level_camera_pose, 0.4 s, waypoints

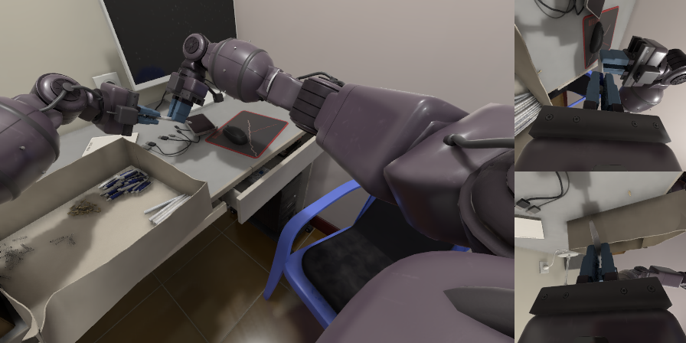R -213 297 553, -40 77 -50, 78 -1 -62, 8. L -254 266 498, 54 53 65, 32 -85 42, 8. Camera 443, 0 67 75, 100 0 0
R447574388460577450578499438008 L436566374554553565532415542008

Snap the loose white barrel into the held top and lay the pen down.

R447574388461577450578500438000 L438568377554553566532415542000
